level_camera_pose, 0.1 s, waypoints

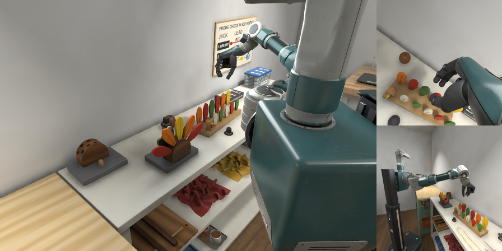R 160 364 1127, -14 98 -10, -83 -6 56, 24, tips 15 27 124, 24 66 125, 6 66 125, -10 40 66, -21 39 60. Base. Camera 619, 0 48 88, 100 0 0
R540591532486598490417494556024t500500500i500500500m500500500r500500500l500500500 B500500500

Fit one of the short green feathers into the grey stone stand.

R541591532486598490419494558023r500499500l501499501
